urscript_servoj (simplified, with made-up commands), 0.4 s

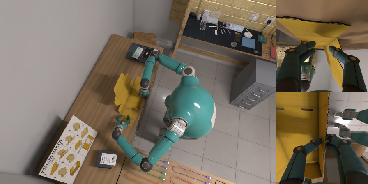R joints 101 45 -71 119 88 -91 -89, 376 -32 47, -5 1 -100, -100 -8 5, 0, tips 0 -7 144, 12 8 146, -12 6 146. L joints 42 70 -20 102 120 -64 -158, 472 204 45, 5 -83 -56, 100 7 -1, 35, tips 0 27 146, 12 -25 147, -12 -25 147. Torso joints 402. Base. Camera 244 689 1510, 12 -45 -88, -94 -33 4
right: servoj([1.7698, 0.7772, -1.2346, 2.0688, 1.5405, -1.5804, -1.5516])
right: rq_move(255)
right: set_thumb([0.000, -0.007, 0.144])
right: set_index([0.012, 0.008, 0.146])
right: set_middle([-0.012, 0.006, 0.146])
left: servoj([0.7285, 1.2274, -0.3405, 1.7780, 2.1028, -1.1151, -2.7565])
left: rq_move(184)
left: set_thumb([0.000, 0.027, 0.146])
left: set_index([0.012, -0.025, 0.147])
left: set_middle([-0.012, -0.025, 0.147])
set_torso([0.402])
set_base([0.000, 0.000, 0.0000])

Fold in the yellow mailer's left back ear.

right: servoj([1.7616, 0.7761, -1.2419, 2.0638, 1.5346, -1.5765, -1.5588])
right: set_thumb([0.000, 0.019, 0.129])
right: set_index([0.012, -0.018, 0.131])
right: set_middle([-0.012, -0.018, 0.133])
left: servoj([1.0108, 1.0584, -0.4573, 1.4011, 2.0272, -1.2161, -2.7877])
left: rq_move(186)
left: set_thumb([0.000, 0.026, 0.145])
left: set_index([0.012, -0.026, 0.146])
